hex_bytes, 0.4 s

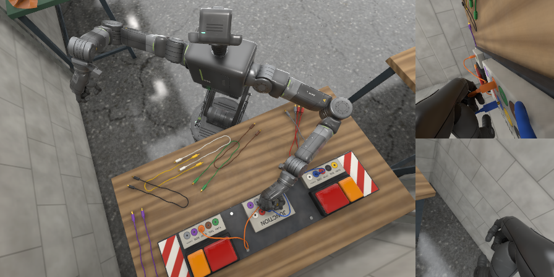R -549 740 447, 0 100 0, -72 0 -70, 15, tips 17 26 106, 17 68 108, 6 43 74, -10 40 67, -22 39 60. L 242 879 -47, 8 42 -90, 100 0 9, 11, tips 17 -29 106, 17 -66 108, 6 -44 75, -10 -40 66, -22 -39 60. Base. Camera 1781, -3 95 31, 100 4 0

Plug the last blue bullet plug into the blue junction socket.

800800800800800800D928008008008008008008008008008008008008008008007F97FD801800800800F3880C7CC80080E83E800800800800800800800800800800800800800
